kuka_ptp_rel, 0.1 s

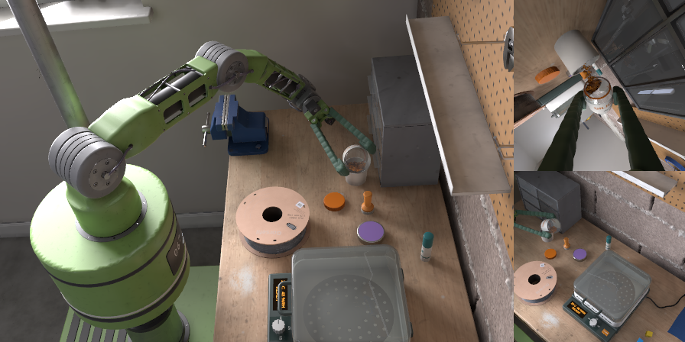R joints -49 85 54 109 -101 -10, 673 247 133, 46 -89 -6, 80 38 47, 71. Torso joints 116. Camera 577 -888 1290, -11 69 -72, 99 3 -12

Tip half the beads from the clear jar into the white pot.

PTP_REL {A1 0.17, A2 -1.61, A3 2.20, A4 0.82, A5 1.87, A6 1.34}
GRIP(68.2)
